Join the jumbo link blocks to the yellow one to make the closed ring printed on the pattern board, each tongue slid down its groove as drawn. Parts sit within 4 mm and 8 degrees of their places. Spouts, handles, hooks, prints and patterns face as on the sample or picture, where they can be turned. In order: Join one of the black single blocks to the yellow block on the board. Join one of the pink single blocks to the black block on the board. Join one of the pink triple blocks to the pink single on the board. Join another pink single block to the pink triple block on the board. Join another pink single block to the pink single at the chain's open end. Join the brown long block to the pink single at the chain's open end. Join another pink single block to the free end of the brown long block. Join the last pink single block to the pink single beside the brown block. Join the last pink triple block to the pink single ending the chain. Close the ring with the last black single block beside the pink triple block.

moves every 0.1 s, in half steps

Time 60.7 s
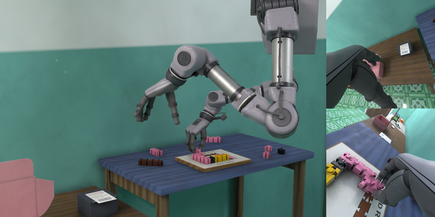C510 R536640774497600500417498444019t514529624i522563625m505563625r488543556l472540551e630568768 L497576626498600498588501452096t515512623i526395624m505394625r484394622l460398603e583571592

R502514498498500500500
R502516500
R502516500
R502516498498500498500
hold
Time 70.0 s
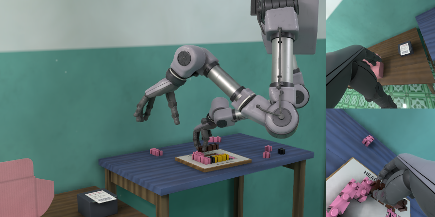C510 R542639777500600503443498582018t515531624i522564625m505564625r488543556l472540551e631574730 L497576626498600498588501452096t515512623i526395624m505394625r484394622l460398603e583571592

R500508500500500498500
R500510498
R500512498
R502514498500500500500
R502516498
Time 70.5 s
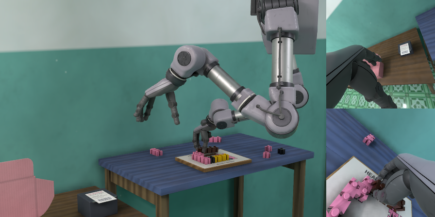C510 R541640777501600503443498582018t515531624i522564625m505564625r488543556l472540551e631574730 L497576626498600498588501452096t515512623i526395624m505394625r484394622l460398603e583571592

R504518499498500500500
R504518499498500502500
R500498498500500500500
R500494498
hold
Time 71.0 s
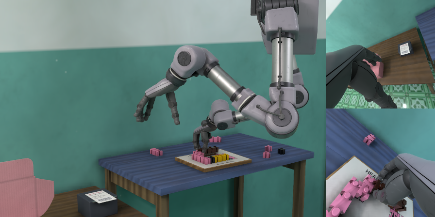C510 R541641777500600503443498582018t515531624i522564625m505564625r488543556l472540551e631574730 L497576625498600498588501452096t515512623i526395624m505394625r484394622l460398603e583571592

hold
hold
hold
R502498500t503524491i499486495m500487494
Rt501507498i500496499m500496499
Rt500499500i500501500m500501500
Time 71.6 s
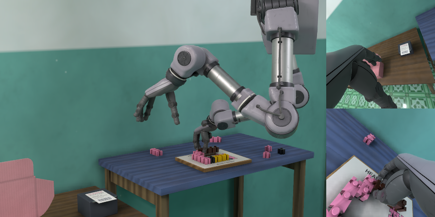C510 R542641777500600503443498582019t515531624i522565625m505564625r488543556l472540551e631574730 L497576626498600498588501452096t515512623i526395624m505394625r484394622l460398603e583571592

hold
R500498500i500501500m500501500
R500494500t500500499i500501500m500501500
R500482500t500498500i500503500m500503500
R498468500500500502500t500492500i501507500m500507500r500498503l500499503
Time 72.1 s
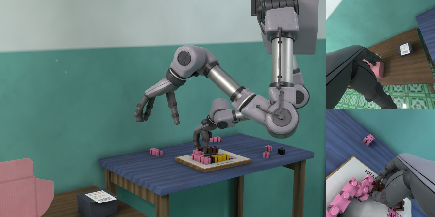C510 R542639777500600503443498582025t515528624i522568626m505567626r488543556l472540551e632574730 L497576626498600498588501452096t515512623i526395624m505394625r484394622l460398603e583571592

R487466506499500504500i500505500r500497506l501498505
R476474513499500504500t500496501i500502500m500502500r500497506l501498506
R469488518501500504500r500499506
R474504514501500504500t500501500r500500505l500499503
R484506510
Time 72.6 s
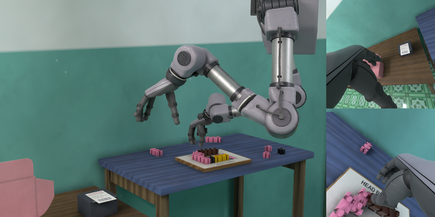C510 R536634780496600503443495582035t515522625i523572626m505571626r489540564l473538558e629575732 L497576626498600498588501452096t515512623i526395624m505394625r484394622l460398603e583571592

hold
Rl500500501
hold
R500502500
R502512500
R502520500
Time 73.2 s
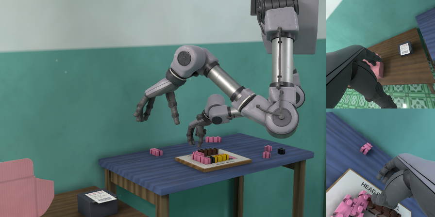C510 R536636781496600503443495582034t515522624i523572626m505571625r489540566l473537560e628575733 L497576626498600498588501452096t515512623i526395624m505394625r484394622l460398603e583571592

R502522498
R500518498
R503522496
R502522498
R502518498t500499501
